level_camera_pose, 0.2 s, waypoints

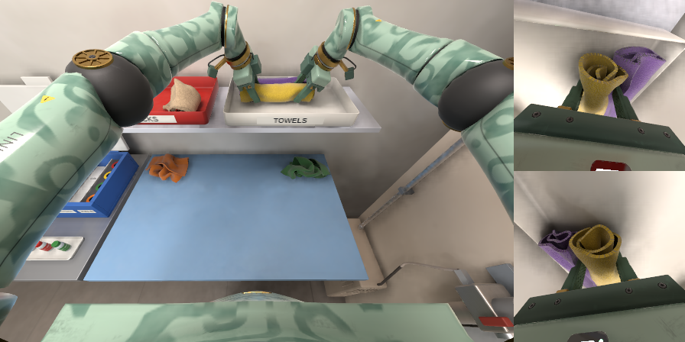R 136 270 575, -38 85 37, -1 40 -92, 50. L -2 268 571, 35 87 36, 0 -39 92, 50. Base. Head 0 50. Camera 1473, 0 77 64, 100 0 0
R534568394462585537499540408050 L500567393535587536500461592050 B500500500 E500500

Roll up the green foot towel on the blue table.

R534566394462585536500539408056 L500566393535587536500462592056 E500497
